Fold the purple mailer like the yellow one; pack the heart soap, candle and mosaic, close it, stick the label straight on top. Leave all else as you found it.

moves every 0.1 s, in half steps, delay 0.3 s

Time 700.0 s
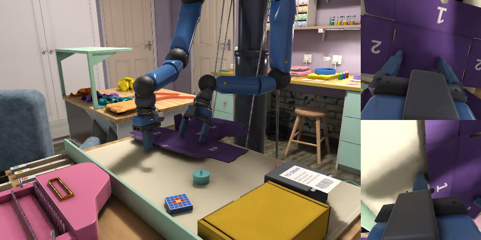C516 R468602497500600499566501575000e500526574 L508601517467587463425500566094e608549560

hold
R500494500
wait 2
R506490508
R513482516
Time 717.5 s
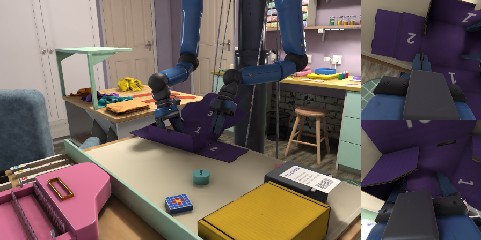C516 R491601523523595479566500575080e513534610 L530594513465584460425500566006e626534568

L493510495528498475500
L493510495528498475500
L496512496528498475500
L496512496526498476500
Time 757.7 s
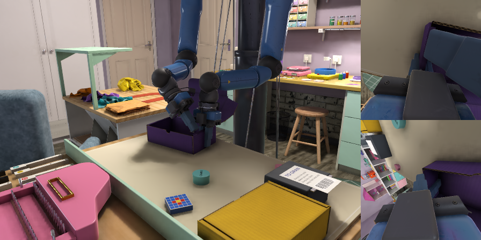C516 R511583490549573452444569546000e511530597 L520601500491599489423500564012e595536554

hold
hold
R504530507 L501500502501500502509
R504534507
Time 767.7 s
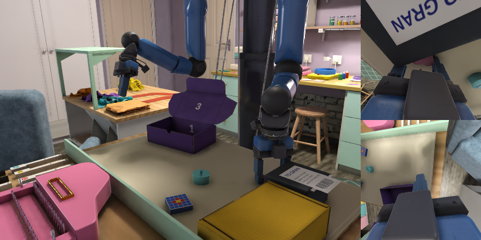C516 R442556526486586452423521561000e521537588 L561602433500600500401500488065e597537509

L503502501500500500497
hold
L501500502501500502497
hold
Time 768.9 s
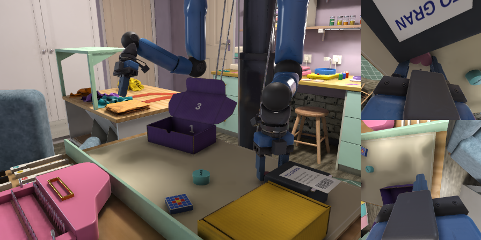C516 R442556526486586452423521561000e521537588 L560600433500600500401500488053e597537509

L464442549500504500500
L447472569502508499500
L438494582502510499500
L436502586500510500500
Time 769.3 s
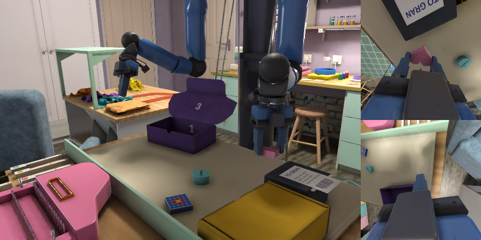C516 R442556526486586452423521561000e521537588 L558580437500600500401500489053e597537509

L436504586501508502500
L434504587501508502500
L434504587501510502500
L434504587501510502500
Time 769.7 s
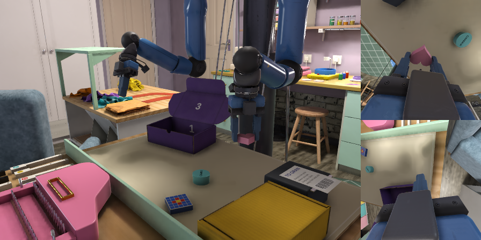C516 R442556526486586452423521561000e521537588 L544578454501600500400501496053e599537514

L436504586500510500500
L434502587500510500500
L434502587501508502500
L433502585503508501500
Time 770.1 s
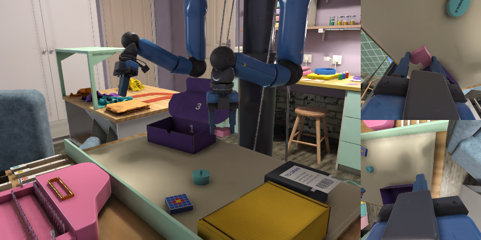C516 R442556526486586452423521561000e521537588 L531578470500600500400500502053e600537515

L434502587503510501500
L432502588501510502500
L436506581501508502500
L455524558500506500500
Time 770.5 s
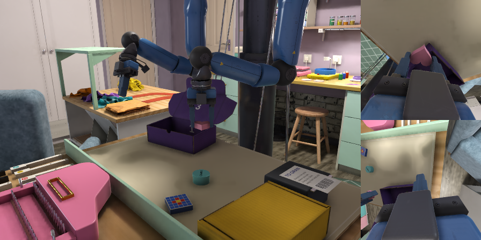C516 R442556526486586452423521561000e521537588 L515578491501600500401501510053e594537514

L478538531500504500500
L491530513
hold
hold
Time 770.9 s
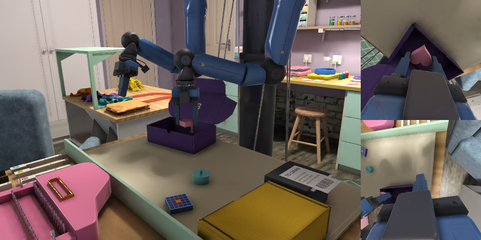C516 R442556526486586452423521561000e521537588 L503581506501600500401501516053e585536515

hold
hold
hold
L502500504
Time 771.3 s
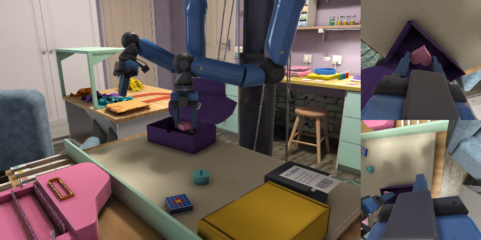C516 R442556526486586452423521561000e521537588 L503584506500600500401500516053e584536515

L503500505
hold
hold
hold
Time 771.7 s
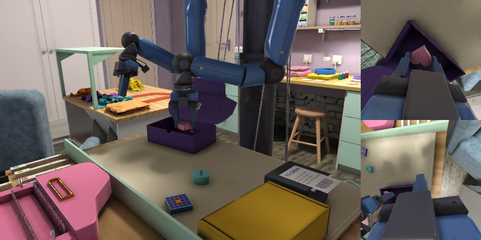C516 R442556526486586452423521561000e521537588 L503584507500600500401500516053e584536515

L502520504
L504542503
L504556504500498500500
L504558503
L504548503
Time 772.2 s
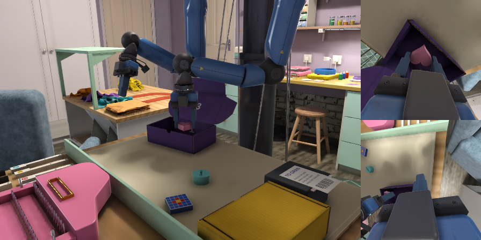C516 R442556526486586452423521561000e521537588 L503585507500600500401500516053e585536515

L502534504
L501528502
L501524502500500500514
L504514503
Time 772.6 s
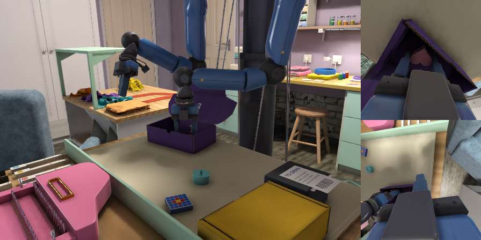C516 R442556526486586452423521561000e521537588 L503597507501600500401500515053e585536515

hold
hold
L501502502
hold
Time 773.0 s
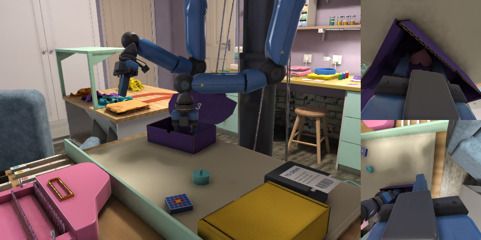C516 R442556526486586452423521561000e521537588 L503602507501600501401500515053e585536515

hold
hold
L502474504
L502444504
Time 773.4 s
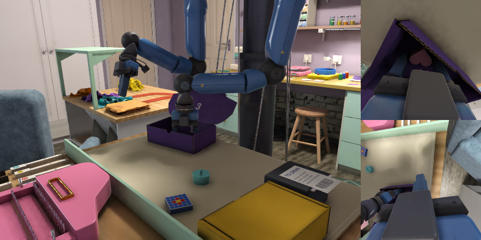C516 R442556526486586452423521561000e521537588 L503602507501600501401500515067e585536515

L503422501
L503412496500502500500
L504422473502506499500
L509444446504512498508
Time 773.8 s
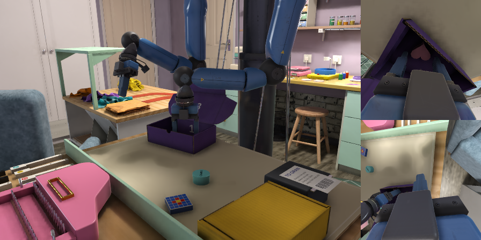C516 R442556526486586452423521561000e521537588 L503593507500600501401500515067e585536515

L512472422507518496500
L513492406507522496500
L515502401507522496500
L516502402507522496500
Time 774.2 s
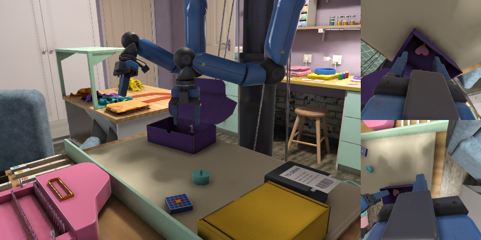C516 R442556526486586451423521561000e521537588 L504579501500600502402500520067e584535514

L514502403506522495500
L513502402506522495500
L513502402507522496500
L516502402507522496500
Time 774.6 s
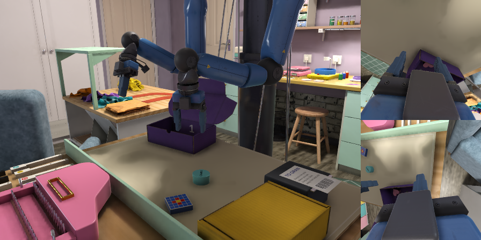C516 R442556526486586452423521561000e521537588 L507578476505599509408501538075e580534507

L516500402507522496500
L515504405505520497500
L512522422504518498500
L511542445504514498500
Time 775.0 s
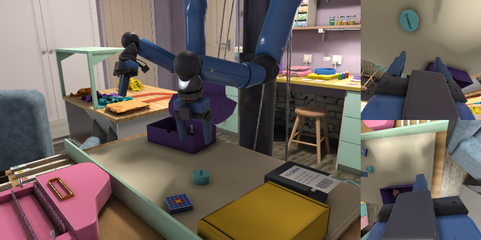C516 R442556526486586451423521561000e521537588 L509578457509599514414501552075e572530497

L507552474
L504552496
L502534504
hold
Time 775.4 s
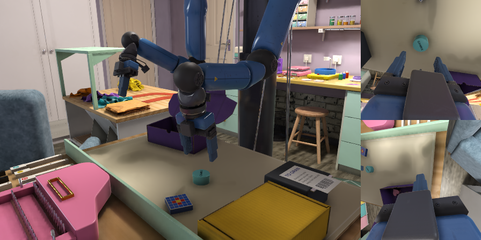C516 R442556526486586452423521561000e521537588 L512585438513598517422499563075e567525486

hold
hold
L503522505497500499500
L501544506
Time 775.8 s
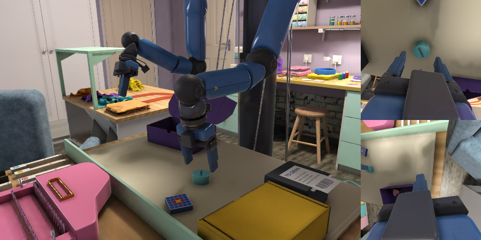C516 R442556526486586452423521561000e521537588 L512591438513598517423500563075e566524485

L501550506
L502542504
L504524504
hold
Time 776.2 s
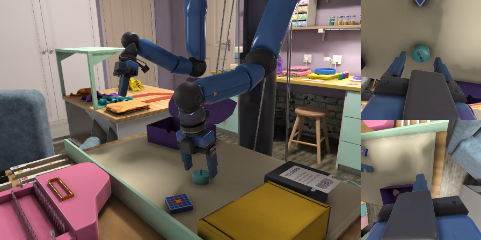C516 R442556526486586452423521561000e521537588 L511597438514598516423501563075e565524485

hold
L504498504498500501497
hold
hold
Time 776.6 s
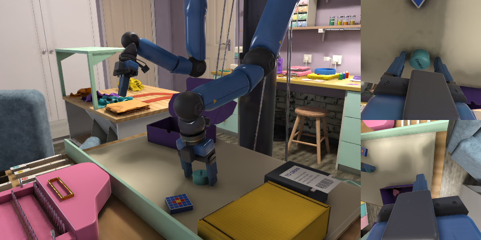C516 R442556526486586452423521561000e521537588 L511602438514598516423501563075e564523484

hold
hold
L504498503500500500497
hold
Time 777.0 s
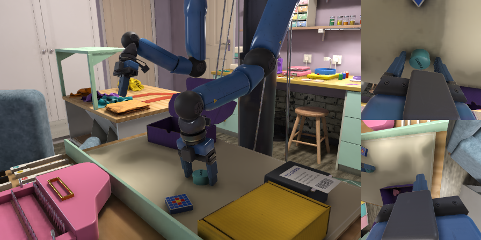C516 R442556526486586452423521561000e521537588 L512601438513598515423501563073e565524484

L504498503500500500497
hold
L504500503500500500497
hold
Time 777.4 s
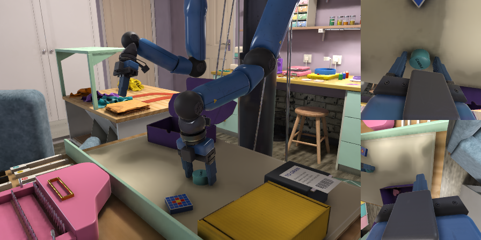C516 R442556526486586452423521561000e521537588 L512601438514598515423501563066e565523484

L504498504500500500497
hold
L502498504501500502497
hold
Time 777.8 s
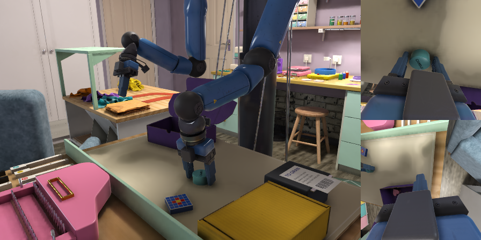C516 R442556526486586452423521561000e521537588 L512602438514598516423501563060e564523484

L504500503500500500497
L504500504
L504498504500500500497
hold
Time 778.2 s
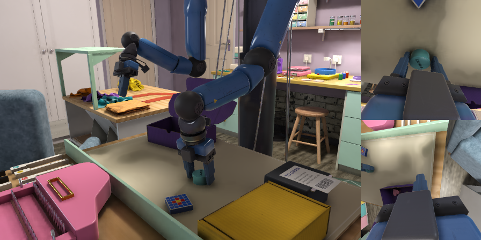C516 R442556526486586452423521561000e521537588 L511601438513598516423500563054e565523484

L504498503498500501497
hold
L503498505500500500497
hold
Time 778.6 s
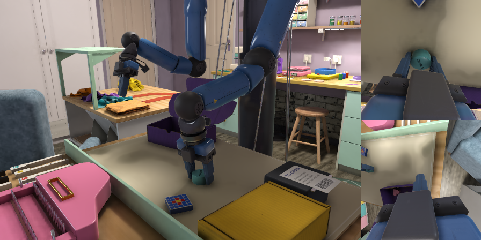C516 R442556526486586452423521561000e521537588 L512601438513598516423500563050e565523484

L504498503500500500497
L504494503
L504474503
L502448504
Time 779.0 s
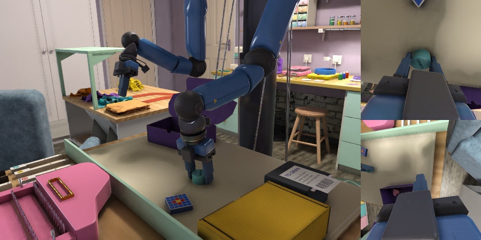C516 R442556526486586452423521561000e521537588 L512601438513598516423500563049e565523484

L501424502
L501410506
L501420529498498501500
L498442555497496504500
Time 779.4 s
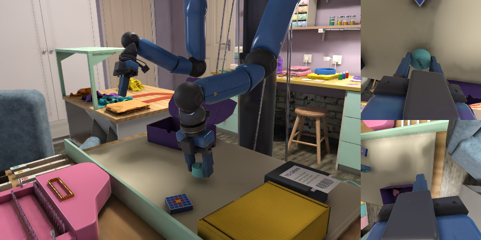C516 R442556526486586452423521561000e521537588 L511593438513598516422500563049e566524485

L495470579496492506500
L492490596497490508500
L494500604498490505500
L494502604498490505500
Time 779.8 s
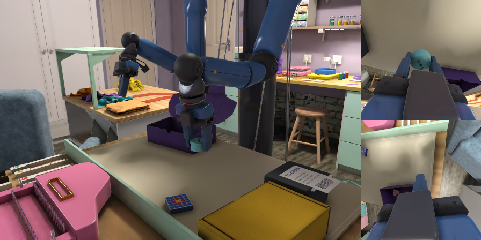C516 R442556526486586452423521561000e521537588 L511578446510598514421500561049e569527490

L492502605502492504500
L491502603504492503500
L493502602504490500500
L494502604504490498500
